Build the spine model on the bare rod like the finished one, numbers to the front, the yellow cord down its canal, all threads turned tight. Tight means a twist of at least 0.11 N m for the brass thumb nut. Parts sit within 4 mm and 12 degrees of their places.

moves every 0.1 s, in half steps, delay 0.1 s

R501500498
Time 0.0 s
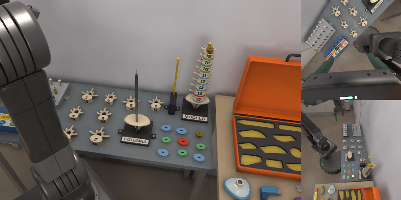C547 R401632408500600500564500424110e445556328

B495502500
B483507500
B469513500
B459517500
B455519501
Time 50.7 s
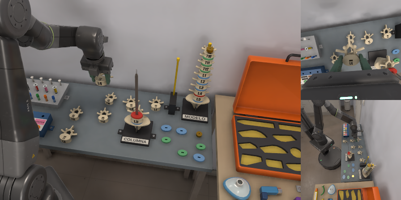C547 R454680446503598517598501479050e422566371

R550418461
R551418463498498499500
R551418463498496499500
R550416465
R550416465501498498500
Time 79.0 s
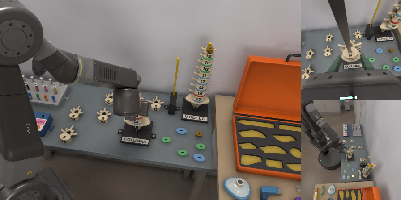C547 R489683409510579560599500484060e435560346

R560536468484498501503
R578552487482498501500
R582554502483498502500
R581554519486498502500
R577552534490500500503
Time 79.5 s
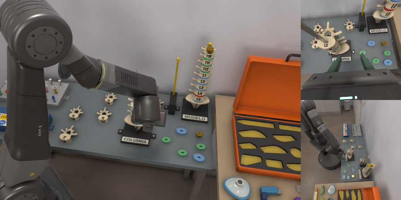C547 R505692402507586550599500486060e450565352

R575552540493502500500
R573550543496502499500
R570548541497502500500
R565544537497502500500
R555536530497502500500
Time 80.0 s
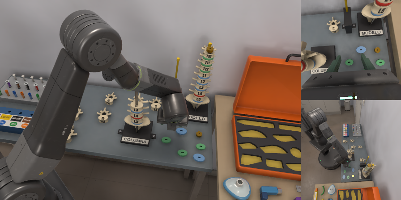C547 R526707413506590544599500486063e469580366

R543528523497502500500
R532520514
R520514510498500499500
R509506505
hold
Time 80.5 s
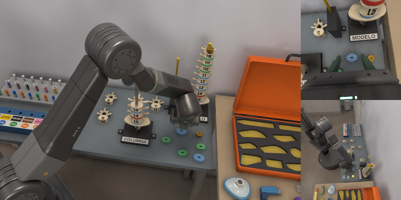C547 R538715419506591542599500485063e478590372

hold
hold
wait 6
R498520499
R497542500
R497546500
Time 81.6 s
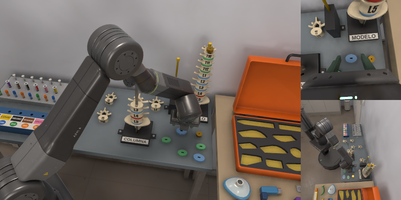C547 R538718419506591541599500485063e478591373

R498538499
R498524499
R498512499
R498504499
hold
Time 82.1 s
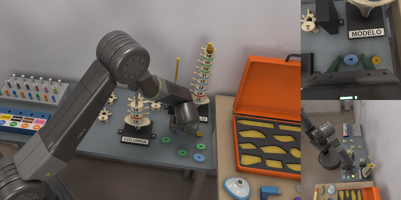C547 R538726419507591541599500485063e482597375

hold
R498498499500502500480
hold
hold
hold
hold
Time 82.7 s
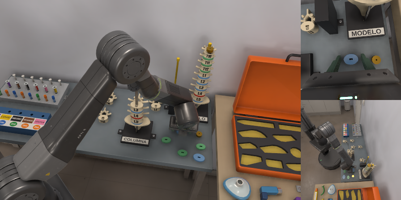C547 R538726419507591541599500484060e482597376

hold
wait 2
R498480499
R497458500
R488434499
R478420496
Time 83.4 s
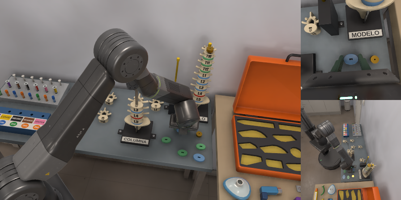C547 R538722419507591541599500484047e480594374

R470408492
R465406490
R462404491
R460406492
R460406492
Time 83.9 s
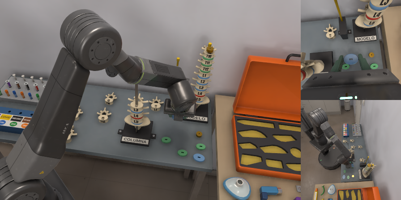C547 R530697417507591541599500484047e465578366

R462406491
R462406491
R462406491
R463406489
R463406489
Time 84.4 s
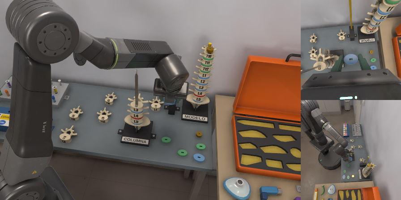C547 R519671415507591541599500484047e447565354

R463406489499500502500
R460406490
R457408490
R453412492
R444426500
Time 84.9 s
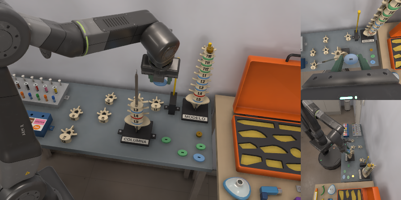C547 R509646412507591541599500483047e430558342

R438444508
R442464513502498501500
R449480517
R462492514
R474496510501500498500
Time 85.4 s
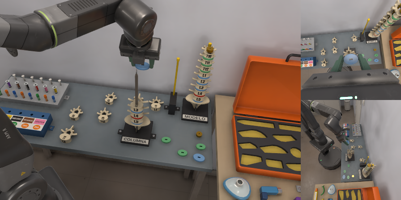C547 R493632414506591541599500484047e419556333

R488498506
hold
hold
hold
hold
